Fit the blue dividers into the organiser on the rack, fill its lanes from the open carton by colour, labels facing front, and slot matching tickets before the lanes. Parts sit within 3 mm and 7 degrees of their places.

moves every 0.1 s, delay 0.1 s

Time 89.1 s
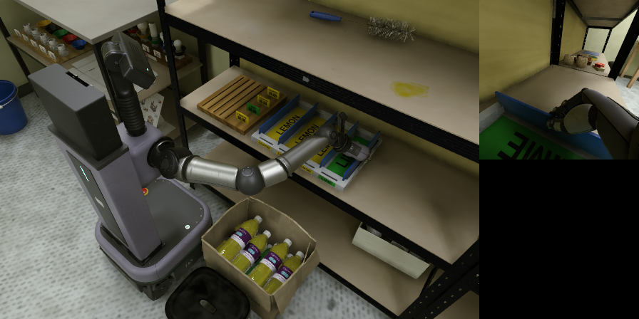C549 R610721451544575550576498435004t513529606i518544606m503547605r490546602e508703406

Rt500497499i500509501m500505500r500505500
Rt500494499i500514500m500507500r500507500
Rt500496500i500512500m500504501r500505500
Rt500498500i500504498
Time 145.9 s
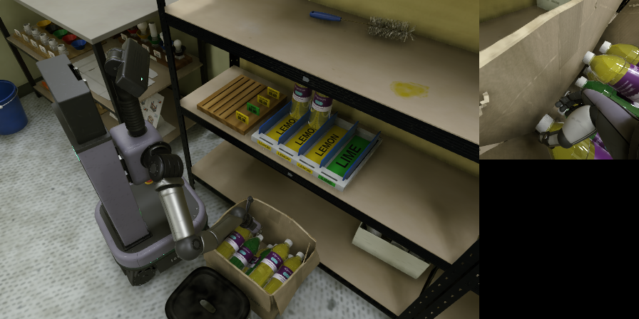C549 R515841454490577563576547455051t513508605i518571606m504571605r489572602e457765384

R492520507501499501500
R493517506
R494512505
hold
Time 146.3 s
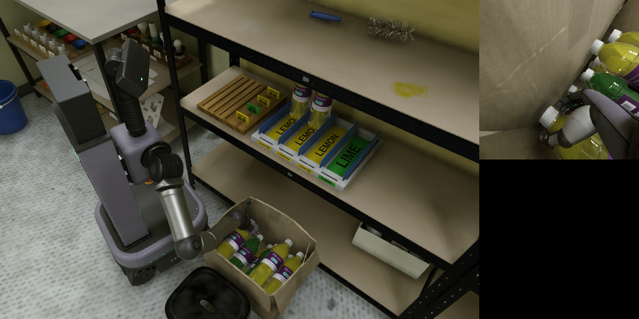C549 R513847456489576564576548456051t513508605i518571606m504571605r489572602e456769387

hold
R500500500t500504500i500496500m500496500r500496500
Rt500512500i500488500m500488500r500488500
Rm500488500r500488500
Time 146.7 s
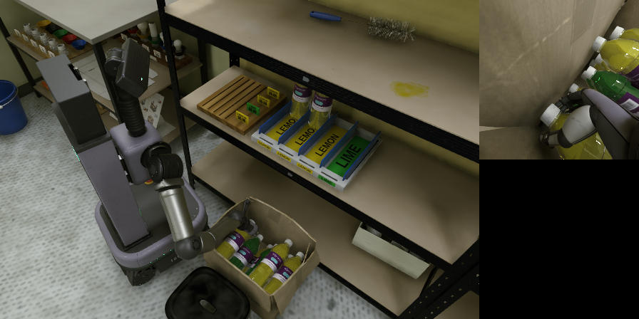C549 R512848456489576564576548456043t513511605i518567606m504567605r489568602e455769387

Rt500511500i500488500m500488500r500488500
Rt500509500i500499500m500495500r500501500
Rt500498500m500495500
Rt501506498i500493498m500498499r500497499
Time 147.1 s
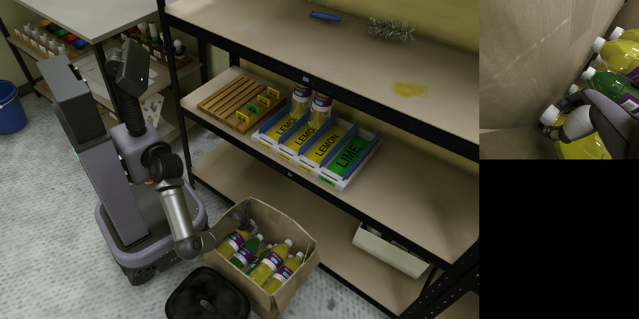C549 R513848456489576564576548456029t513518605i518562606m504558606r489566603e456769387

Rt502518495i500485497m500495498
Rt503529489i499480494m500492496r501494499
Rt503530489i499479494m500491497r501494499
Ri499479493m500490496
hold
